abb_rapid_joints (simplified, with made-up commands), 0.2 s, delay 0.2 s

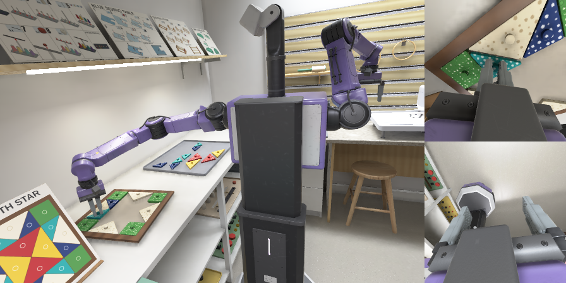R joints 162 -13 -27 98 45 -86 -5, 474 -346 323, 0 0 -100, 0 -100 0, 94. L joints 130 99 -120 61 119 -94 -74, -290 674 37, 0 0 -100, 83 -56 0, 13. Torso joints 709. Base. Camera -834 -142 564, 86 41 -32, 40 -91 -11
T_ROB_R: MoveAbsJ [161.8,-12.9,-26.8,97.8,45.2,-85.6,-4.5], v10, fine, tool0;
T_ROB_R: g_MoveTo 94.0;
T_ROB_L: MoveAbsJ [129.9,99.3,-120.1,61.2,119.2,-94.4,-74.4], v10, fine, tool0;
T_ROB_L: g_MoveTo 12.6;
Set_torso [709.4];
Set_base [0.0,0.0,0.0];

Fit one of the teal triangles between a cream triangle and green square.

T_ROB_R: MoveAbsJ [161.9,-13.0,-26.8,97.9,45.2,-85.6,-4.5], v10, fine, tool0;
T_ROB_L: MoveAbsJ [129.2,101.2,-119.8,58.1,119.7,-94.1,-73.0], v80, fine, tool0;
T_ROB_L: g_MoveTo 0.0;
Set_base [-0.1,0.0,0.0];
